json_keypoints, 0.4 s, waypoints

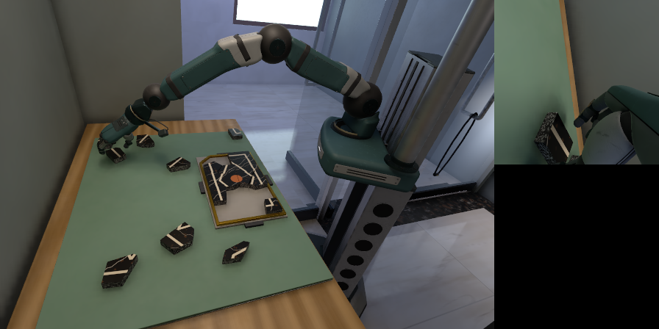R 791 258 49, 43 -30 -85, 57 82 0, 37, tips 15 11 124, 15 83 126, 6 43 74. Base. Camera 261 866 515, 13 -82 -56, -97 -23 11
{"arm": {"points": [740.0, 293.8, 151.3, 775.1, 234.6, 49.0, 807.6, 281.2, 48.9], "thumb": [15.0, 11.2, 124.3], "index": [15.3, 82.7, 125.7], "middle": [6.4, 43.4, 73.9]}, "base": [0.0, 0.0, 0.000]}

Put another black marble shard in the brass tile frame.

{"arm": {"points": [741.2, 294.6, 137.1, 778.4, 238.6, 34.7, 806.5, 278.8, 34.7], "thumb": [15.0, 17.2, 124.3], "index": [15.3, 78.7, 125.7], "middle": [6.4, 43.3, 73.1]}}
